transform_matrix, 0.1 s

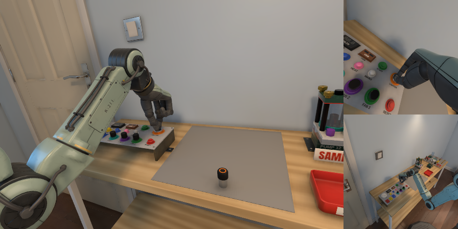R 569 165 76, 1 1 -100, 90 43 1, 0, tips 19 46 148, 22 67 150, 8 53 90, -13 48 80. Camera 244 -344 333, 57 74 -35, 76 -64 -12
matrix: -0.427 0.904 0.013 0.569 0.904 0.427 0.006 0.165 0.000 0.015 -1.000 0.076; gripper: 0.000; thumb: 0.019 0.046 0.148; index: 0.022 0.067 0.150; middle: 0.008 0.053 0.090; ring: -0.013 0.048 0.080

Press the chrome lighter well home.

matrix: -0.427 0.904 0.000 0.569 0.904 0.427 -0.003 0.165 -0.002 -0.001 -1.000 0.056; thumb: 0.021 0.061 0.143; index: 0.025 0.053 0.145; middle: 0.008 0.053 0.086; ring: -0.013 0.048 0.076
